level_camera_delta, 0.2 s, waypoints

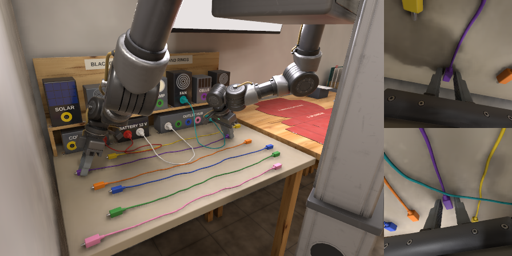R 170 421 962, 32 91 25, -61 -1 79, 25. L -347 421 662, -34 91 -22, 53 0 -85, 25. Base. Camera 437, 1 38 93, 100 -2 0

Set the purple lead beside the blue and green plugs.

R500500500500500500475 L501500500500500500475
